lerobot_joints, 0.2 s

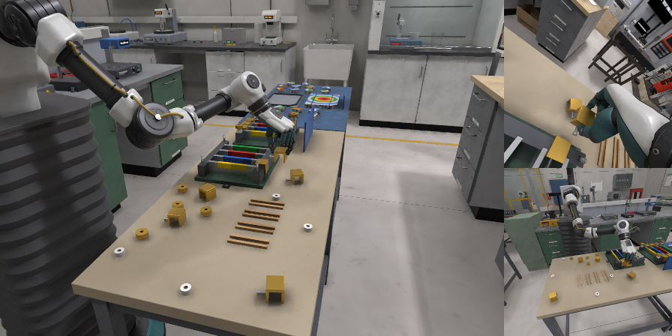R joints 15 38 81 2 -84 69, 439 -585 960, 0 -1 -100, 26 -97 1, 18, tips 15 23 124, 15 67 125, 7 45 63, -10 43 56, -22 41 51. Torso joints 459. Base. Camera -468 -1042 1381, 77 48 -43, 52 -85 -1
{"j1.pos": 14.9, "j2.pos": 37.9, "j3.pos": 80.7, "j4.pos": 1.7, "j5.pos": -83.7, "j6.pos": 68.8, "grip.pos": 19, "thumb_x.pos": 15.1, "thumb_y.pos": 22.7, "thumb_z.pos": 124.3, "index_x.pos": 14.7, "index_y.pos": 67.4, "index_z.pos": 125.5, "middle_x.pos": 6.7, "middle_y.pos": 45.0, "middle_z.pos": 63.0, "ring_x.pos": -10.0, "ring_y.pos": 43.3, "ring_z.pos": 55.8, "little_x.pos": -21.6, "little_y.pos": 41.4, "little_z.pos": 51.0, "t1.pos": 459.0, "forward.pos": 0.0, "left.pos": 0.0, "turn_left.pos": 0.0}

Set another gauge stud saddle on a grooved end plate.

{"j1.pos": 19.0, "j2.pos": 29.9, "j3.pos": 81.2, "j4.pos": -6.3, "j5.pos": -87.7, "j6.pos": 67.5, "grip.pos": 3, "thumb_x.pos": 16.0, "thumb_y.pos": 37.7, "thumb_z.pos": 120.4, "index_x.pos": 17.0, "index_y.pos": 52.3, "index_z.pos": 121.6, "middle_x.pos": 6.7, "middle_y.pos": 45.0, "middle_z.pos": 63.0, "ring_x.pos": -10.1, "ring_y.pos": 43.6, "ring_z.pos": 55.6, "little_x.pos": -21.2, "little_y.pos": 41.4, "little_z.pos": 51.0, "t1.pos": 459.0, "forward.pos": 0.0, "left.pos": 0.0, "turn_left.pos": 0.0}
